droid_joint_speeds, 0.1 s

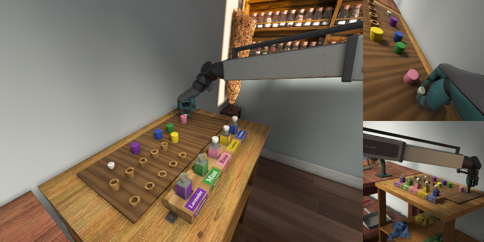R joints 21 78 322 35 -60 -67, 868 -203 24, 0 1 -100, 83 55 0, 0, tips 15 34 122, 15 64 122, 6 36 85, -9 31 77, -18 32 69. Torso joints 684. Camera 498 428 367, 47 -75 -46, -85 -52 -2

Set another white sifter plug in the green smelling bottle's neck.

[0.00, 0.00, 0.000, 0.00, 0.00, 0.00, 1.00, 0.000, 0.000, 0.000, 0.000, 0.000, 0.000, 0.000, -0.004, -0.017, 0.000, -0.006, -0.018, 0.010, -0.003, -0.015, 0.000]
